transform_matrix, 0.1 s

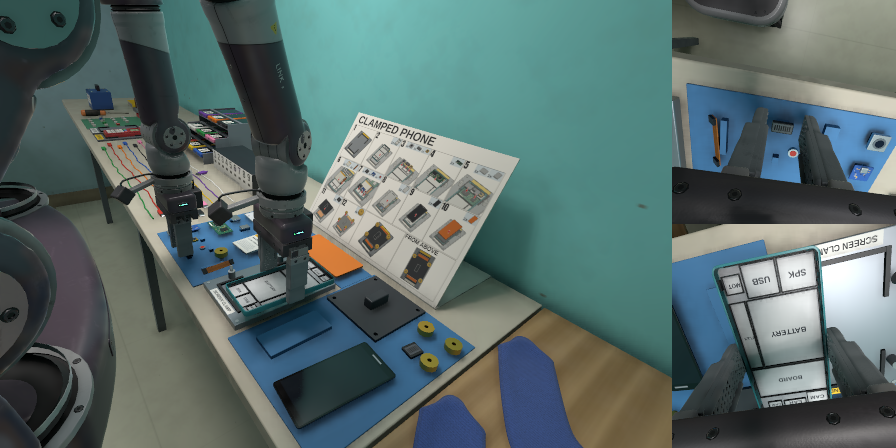R 385 -31 73, 0 0 -100, 4 100 0, 77. L 307 220 33, 0 0 -100, 1 100 0, 32. Base. Camera 137 -439 421, 58 67 -46, 78 -62 8
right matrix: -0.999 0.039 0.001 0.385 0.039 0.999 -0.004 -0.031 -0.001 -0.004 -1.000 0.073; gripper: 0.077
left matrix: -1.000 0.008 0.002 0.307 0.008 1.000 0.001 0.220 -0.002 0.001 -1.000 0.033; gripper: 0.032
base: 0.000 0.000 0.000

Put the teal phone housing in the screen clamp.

right matrix: -1.000 0.022 0.001 0.400 0.022 1.000 0.000 0.016 -0.001 0.000 -1.000 0.067; gripper: 0.072
left matrix: -1.000 0.008 0.001 0.307 0.008 1.000 0.001 0.220 -0.001 0.001 -1.000 0.033
